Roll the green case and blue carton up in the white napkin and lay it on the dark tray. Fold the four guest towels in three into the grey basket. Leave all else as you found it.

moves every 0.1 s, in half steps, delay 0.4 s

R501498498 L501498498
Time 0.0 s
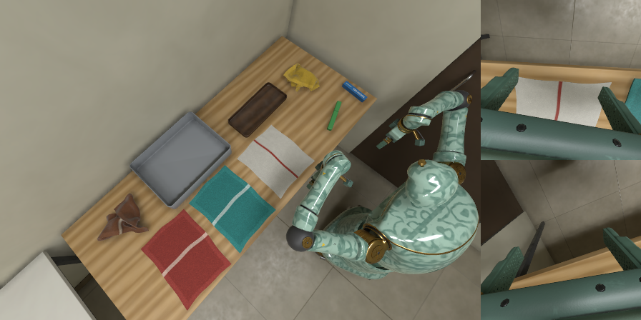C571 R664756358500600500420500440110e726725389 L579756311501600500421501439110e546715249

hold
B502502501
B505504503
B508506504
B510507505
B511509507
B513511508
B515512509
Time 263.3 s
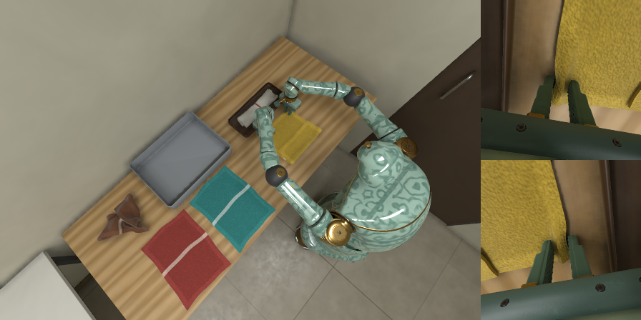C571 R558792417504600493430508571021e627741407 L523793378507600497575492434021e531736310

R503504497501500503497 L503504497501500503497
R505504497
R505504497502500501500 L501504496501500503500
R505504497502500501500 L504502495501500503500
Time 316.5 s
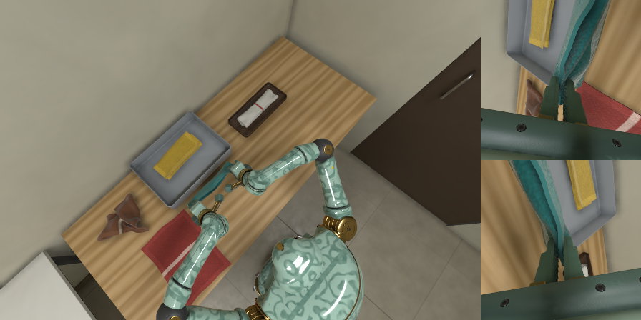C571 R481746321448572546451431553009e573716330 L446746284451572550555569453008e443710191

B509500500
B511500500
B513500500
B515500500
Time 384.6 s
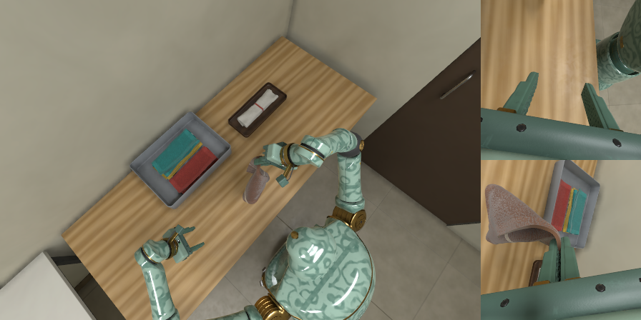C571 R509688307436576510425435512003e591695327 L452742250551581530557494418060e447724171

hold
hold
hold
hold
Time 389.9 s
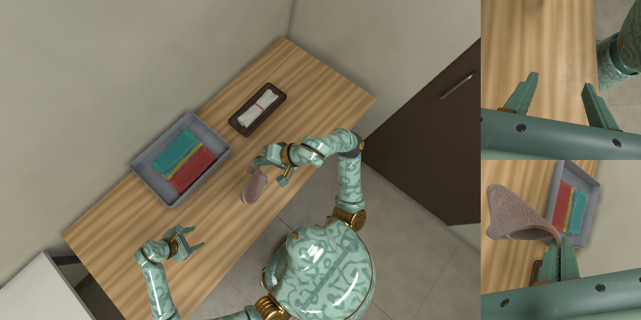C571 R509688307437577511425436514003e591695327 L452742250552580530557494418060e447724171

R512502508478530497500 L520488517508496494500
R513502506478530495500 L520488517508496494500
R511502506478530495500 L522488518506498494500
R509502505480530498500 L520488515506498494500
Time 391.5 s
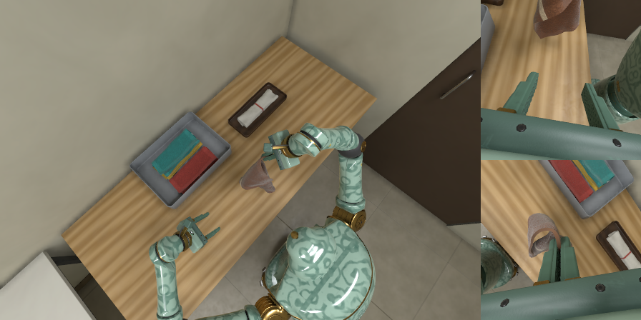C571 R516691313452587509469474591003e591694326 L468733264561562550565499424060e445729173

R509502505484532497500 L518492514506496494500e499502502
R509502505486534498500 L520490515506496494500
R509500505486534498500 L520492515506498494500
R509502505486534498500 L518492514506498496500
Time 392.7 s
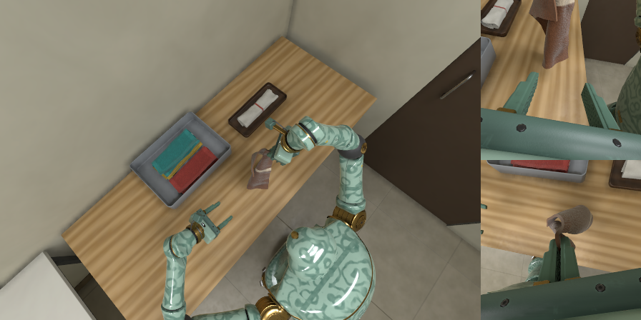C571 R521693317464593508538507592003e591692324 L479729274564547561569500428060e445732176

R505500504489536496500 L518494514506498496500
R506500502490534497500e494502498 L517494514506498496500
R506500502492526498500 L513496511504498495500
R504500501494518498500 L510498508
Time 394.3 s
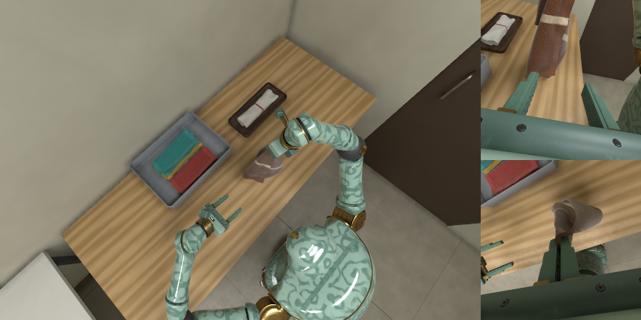C571 R524693319473596507579517559003e590691322 L487726281565538566572500430060e444734179

hold
hold
hold
hold
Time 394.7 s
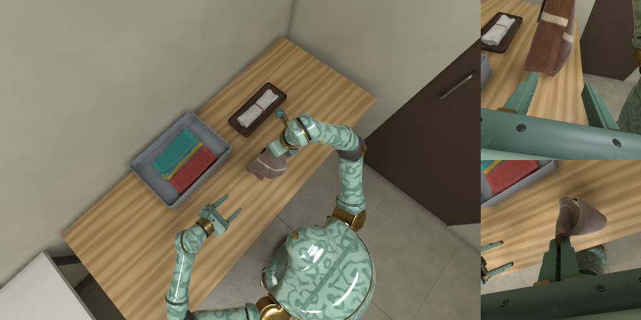C571 R524694319473596507579517559003e590691322 L487726281565538566572500430060e444734179

hold
hold
hold
hold
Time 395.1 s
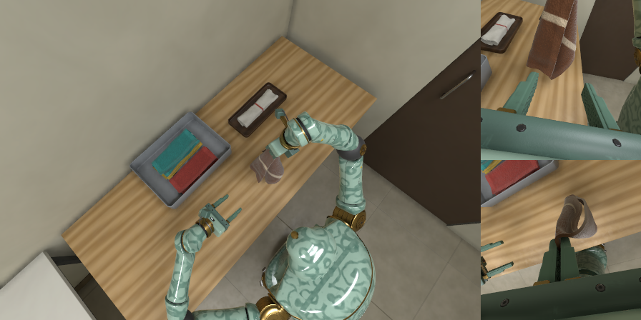C571 R524694319473596507579517559003e590691322 L487726281565538566572500430060e444734179

hold
hold
hold
hold
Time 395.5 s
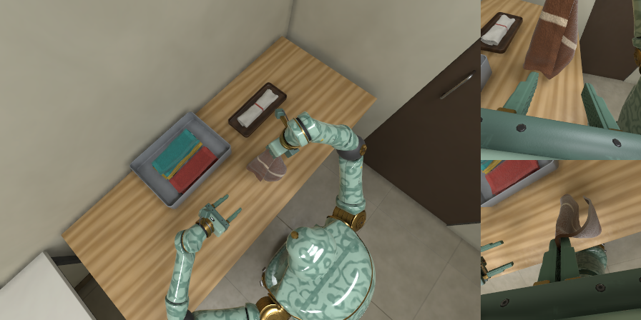C571 R524694319473596507579517559003e590691322 L487726281565538566572500430060e444734179

hold
hold
hold
hold
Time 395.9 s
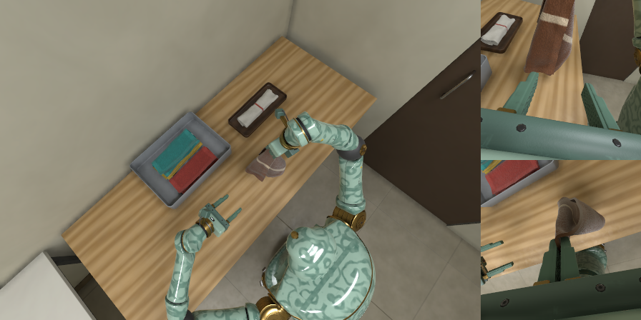C571 R524694319473596507579517559003e590691322 L487726281565538566572500430060e444734179

hold
hold
hold
hold
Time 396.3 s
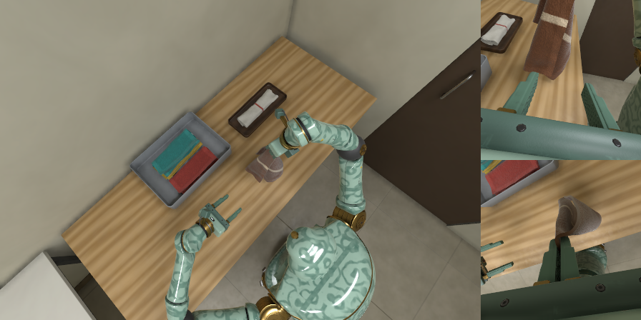C571 R524694319473596507579517559003e590691322 L487726281565538566572500430060e444734179

hold
hold
hold
hold
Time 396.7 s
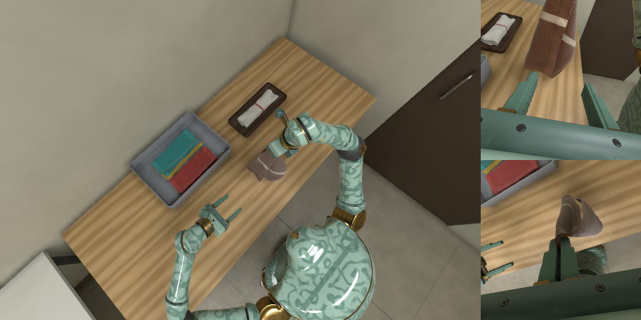C571 R524694319473596507579517559003e590691322 L487726281565538566572500430060e444734179

hold
hold
hold
hold
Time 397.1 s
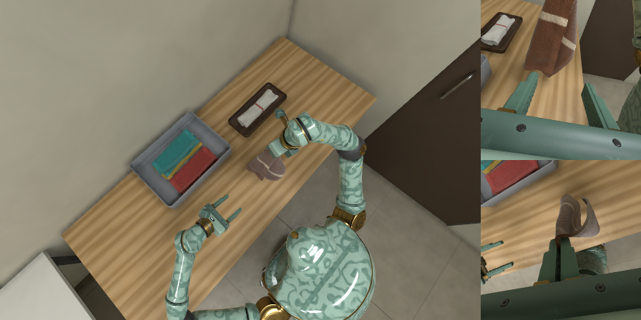C571 R524694319473596507579517559003e590691322 L487726281565538566572500430060e444734179

hold
hold
hold
hold
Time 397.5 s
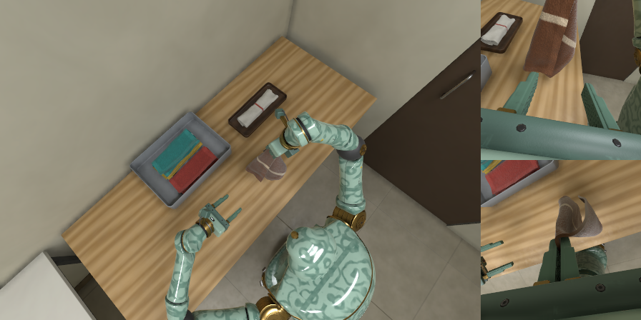C571 R524694319473596507579517559003e590691322 L487726281565538566572500430060e444734179

hold
hold
hold
hold
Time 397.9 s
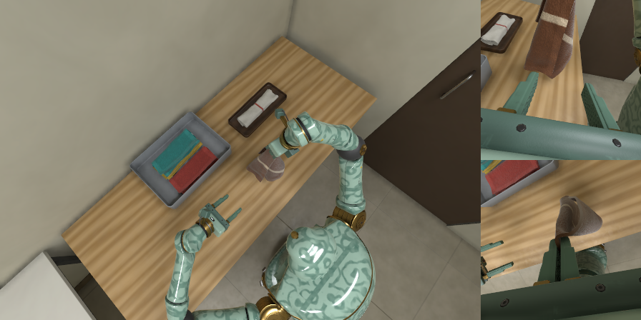C571 R524694319473596507579517559003e590691322 L487726281565538566572500430060e444734179

hold
hold
hold
hold
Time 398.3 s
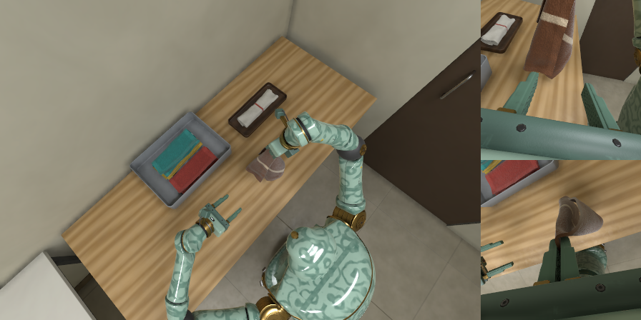C571 R524694319473596507579517559003e590691322 L487726281565538566572500430060e444734179

hold
hold
hold
hold
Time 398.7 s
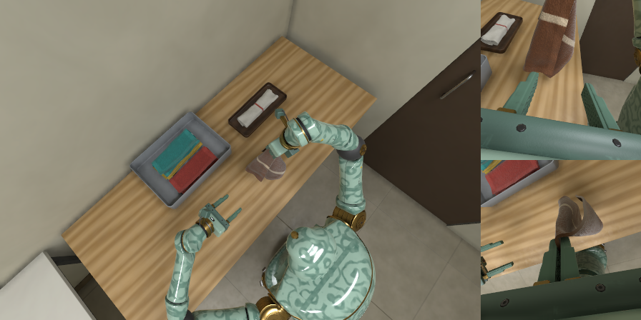C571 R524694319473596507579517559003e590691322 L487726281565538566572500430060e444734179

hold
hold
hold
hold
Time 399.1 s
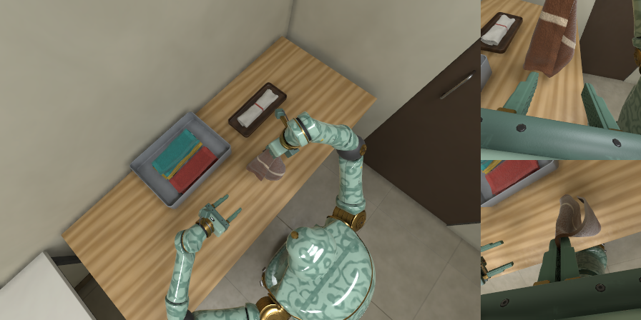C571 R524694319473596507579517559003e590691322 L487726281565538566572500430060e444734179

hold
hold
hold
hold
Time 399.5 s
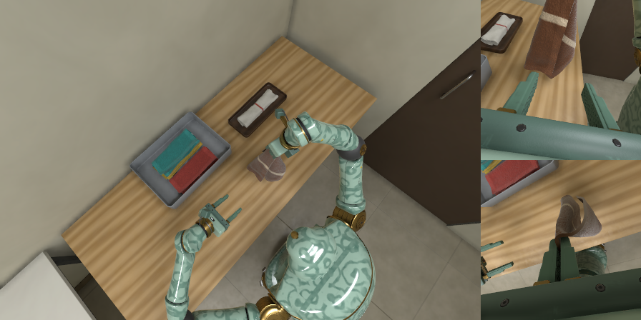C571 R524694319473596507579517559003e590691322 L487726281565538566572500430060e444734179

hold
hold
hold
hold
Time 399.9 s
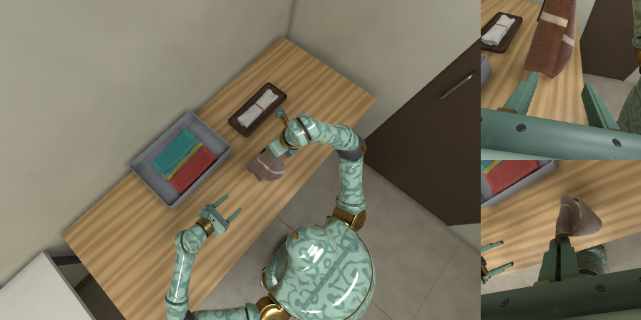C571 R524694319473596507579517559003e590691322 L487726281565538566572500430060e444734179

hold
hold
hold
hold
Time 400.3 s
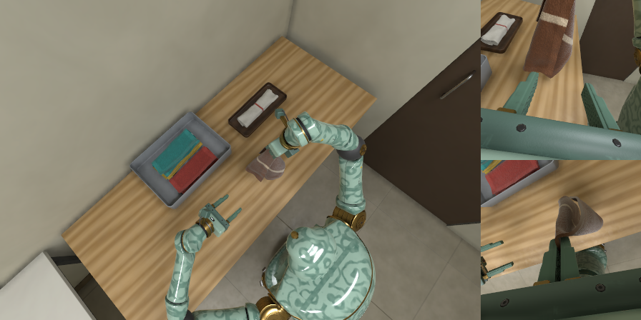C571 R524694319473596507579517559003e590691322 L487726281565538566572500430060e444734179

hold
hold
hold
hold
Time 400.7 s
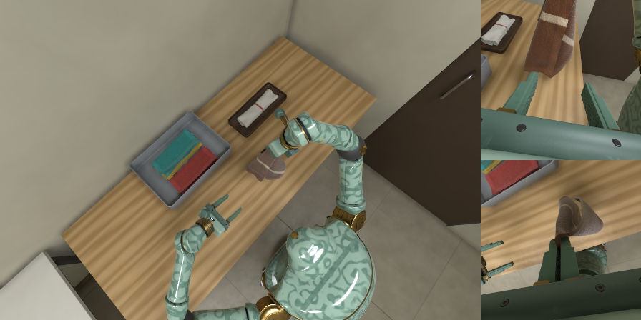C571 R524694319473596507579517559003e590691322 L487726281565538566572500430060e444734179

hold
hold
hold
R500498494500498500500 L502498507501502498500
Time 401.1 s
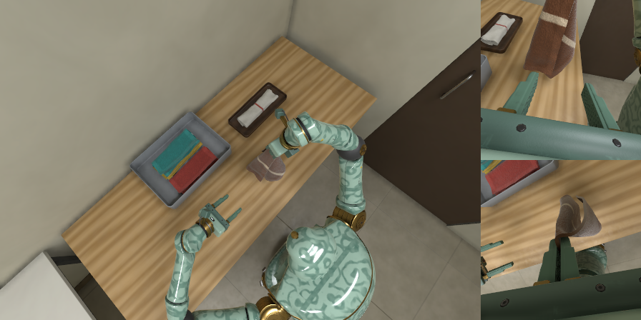C571 R524694319473596507579517559003e590691322 L487726281565538566572500430060e444734179

R496498488500496500500 L502496513499506497497
R490498484500492500500 L501496521497508497500
R489498482498490499500 L504496527497510497500
R490498480500488500500 L505496529497510495500
R488498479500488500500 L503494530496510494496e505490544
R489498477500488500500 L503494530496510494500
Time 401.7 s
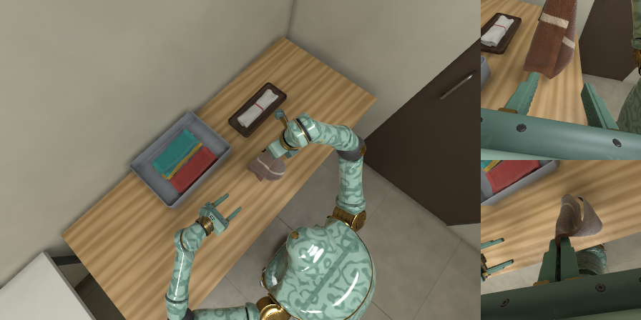C571 R523693318473596507578517560003e589691322 L487726282566537565570499429057e444734181

R488498479500488500500 L503494530496510494500
R488496479499488502500 L503494530497508495500
R488496479499488502500 L503494528497508495496
R489498477500488500500 L503494528497510495500
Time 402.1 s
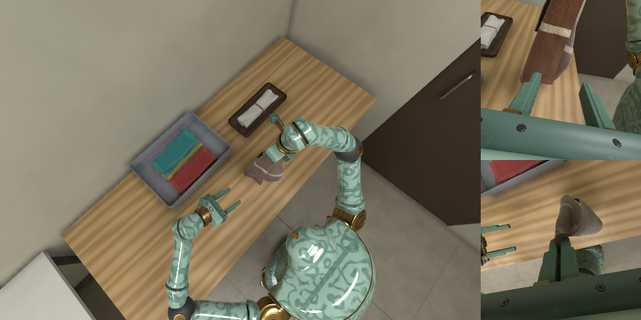C571 R520693314473596504573517567003e587691321 L487726288572537559565494424053e444733190

R489498477500488500500 L503494530497510495500
R488498479500488500500 L503494530496510494500
R488498479499486502500 L503494528496508492496
R488498479499486502500 L503492528498508493500
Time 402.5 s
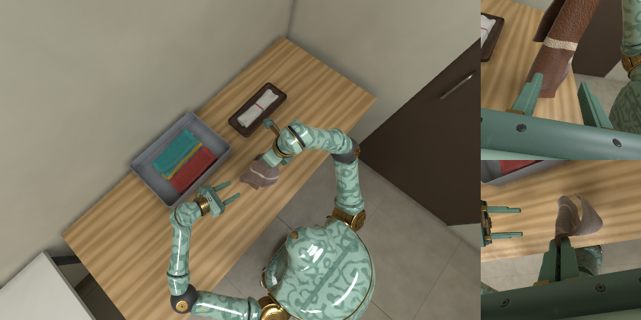C571 R518693310472596502567518572003e584690320 L487725295578535552559490420049e446732200

R488498479500488500500 L503492528498508493500
R491498482500490500500 L503494524499508496500
R494498487 L501496515499506497500
R498498493 L502498507
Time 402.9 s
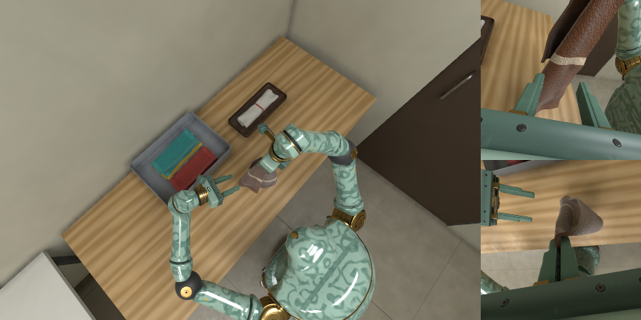C571 R515693305473596499560518578003e581690318 L488724301583533545552485416045e449731210

R501498496500498500500
hold
hold
hold
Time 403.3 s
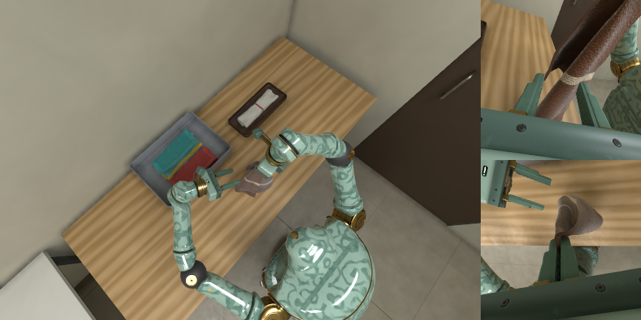C571 R512693302473596497555518582003e578690317 L488723307586530540546482413045e453731218

hold
hold
hold
hold
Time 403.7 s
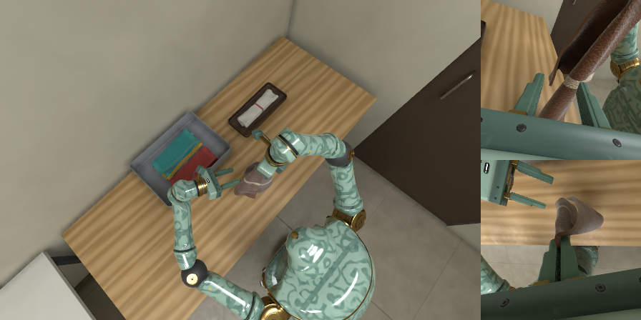C571 R512693302473596497554518582003e578690316 L488723307586530540546482413045e454731219

hold
hold
hold
hold
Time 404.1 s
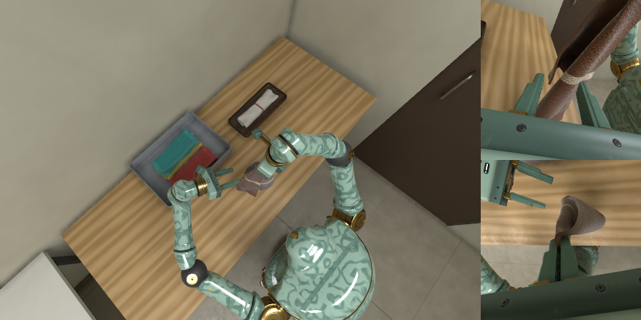C571 R512693302473596497554518582003e578690316 L488723307586530540546482413045e454731219

hold
hold
hold
hold
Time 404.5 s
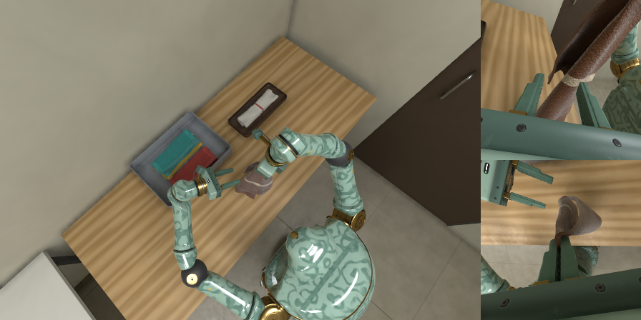C571 R512693302473596497554518582003e578690316 L488723307586530540546482413045e454731219

hold
hold
hold
hold
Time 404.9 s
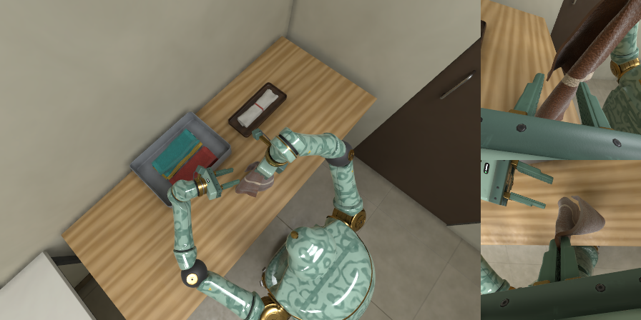C571 R512693302473596497554518582003e578690316 L488723307586530540546482413045e454731219

hold
hold
hold
hold
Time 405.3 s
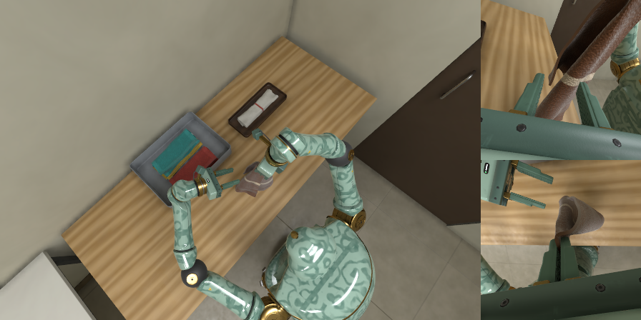C571 R512693302473596497554518582003e578690316 L488723307586530540546482413045e454731219

hold
hold
hold
hold
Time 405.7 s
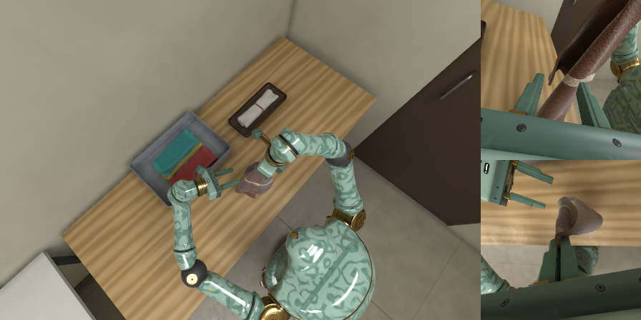C571 R512693302473596497554518582003e578690316 L488723307586530540546482413045e454731219

hold
hold
hold
hold
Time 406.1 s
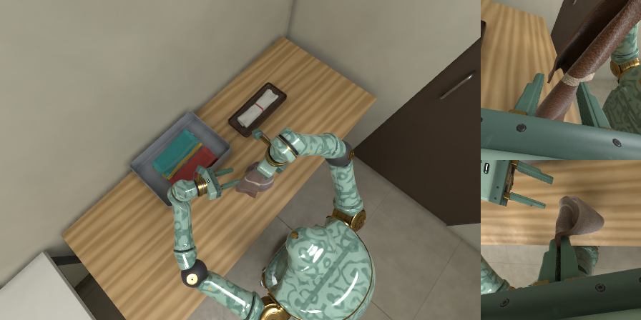C571 R512693302473596497554518582003e578690316 L488723307586530540546482413045e454731219

hold
hold
hold
hold
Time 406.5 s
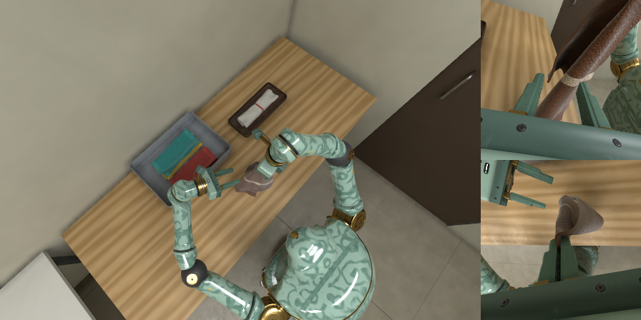C571 R512693302473596497554518582003e578690316 L488723307586530540546482413045e454731219

hold
hold
hold
hold
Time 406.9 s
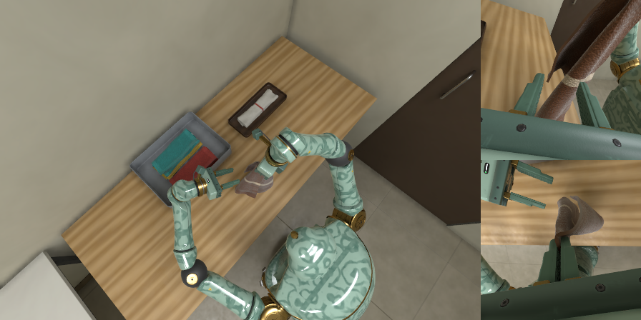C571 R512693302473596497554518582003e578690316 L488723307586530540546482413045e454731219

hold
hold
hold
hold
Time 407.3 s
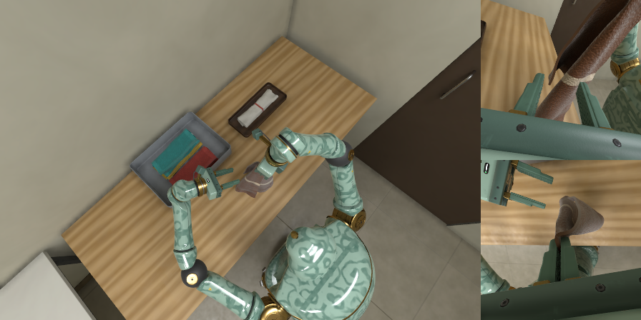C571 R512693302473596497554518582003e578690316 L488723307586530540546482413045e454731219

hold
hold
hold
hold
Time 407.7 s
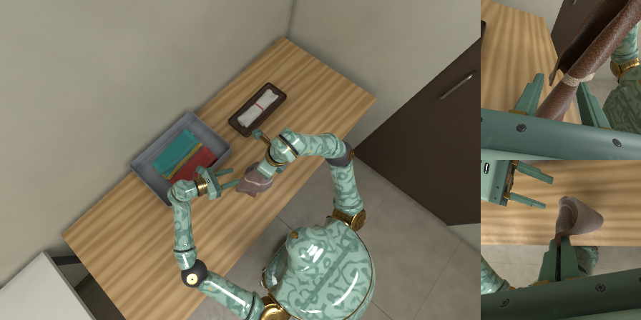C571 R512693302473596497554518582003e578690316 L488723307586530540546482413045e454731219

hold
hold
hold
hold
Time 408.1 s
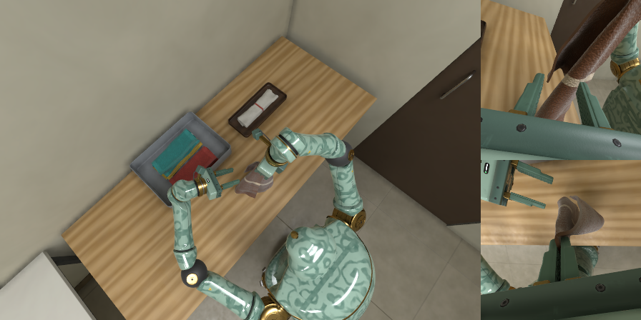C571 R512693302473596497554518582003e578690316 L488723307586530540546482413045e454731219

hold
L505504504500500500494
L512510508500500500486
L519516513
L522520516500500500496
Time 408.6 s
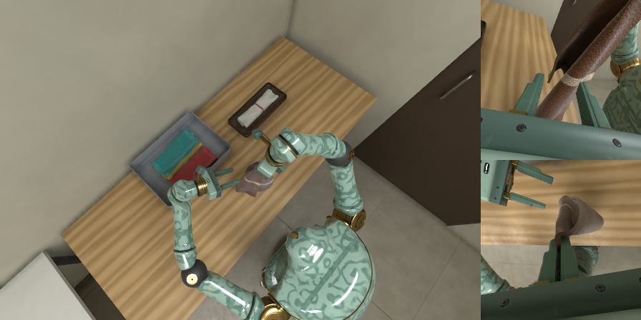C571 R512693302473596497554518582003e578690316 L488723307586530540546482413045e454731219

L524520516
L526520517
L530516516
L531514514
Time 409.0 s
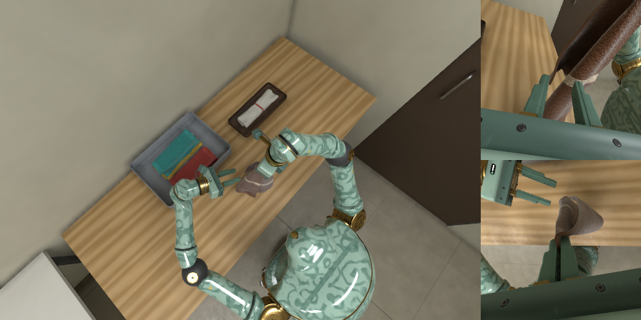C571 R512693302473596497554518582003e578690316 L490725309587530540546482413031e454732220

L531514514
L532512512
L534510513
L534508513
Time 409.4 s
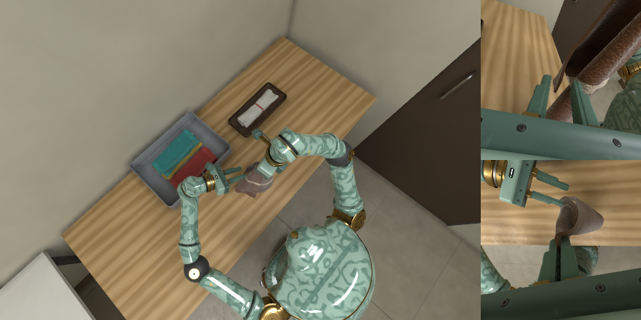C571 R512693302473596497554518582003e578690316 L495729312587530540546482413027e455734223

L529508509
L522504505
hold
hold
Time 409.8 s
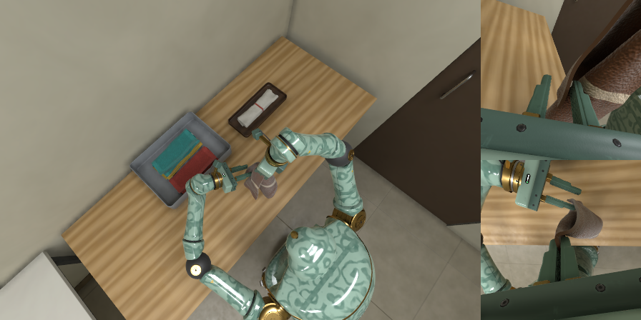C571 R512693302473596497554518582003e578690316 L502732316587530540546482413027e456736225

hold
hold
hold
hold
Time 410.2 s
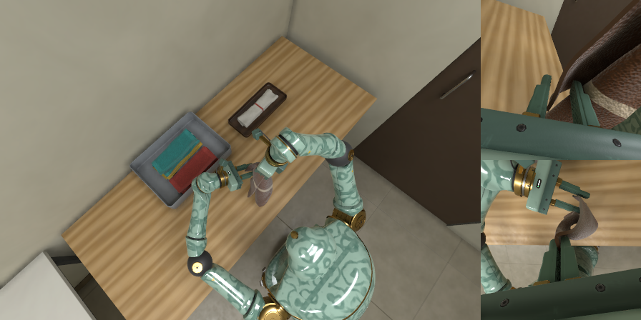C571 R512693302473596497554518582003e578690316 L506733317587530540546482413027e457737227

hold
hold
hold
hold
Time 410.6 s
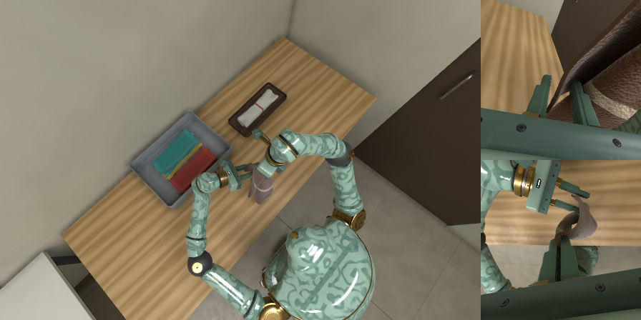C571 R512693302473596497554518582003e578690316 L506733317587530540547482413027e457737227

hold
hold
L503500499
hold
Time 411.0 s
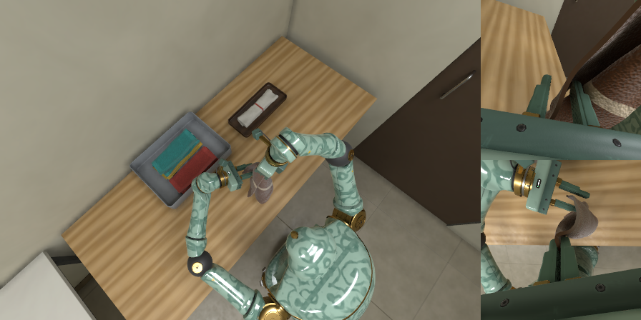C571 R512693302473596497554518582003e578690316 L506733317586530540547482413027e457737227

hold
hold
hold
hold
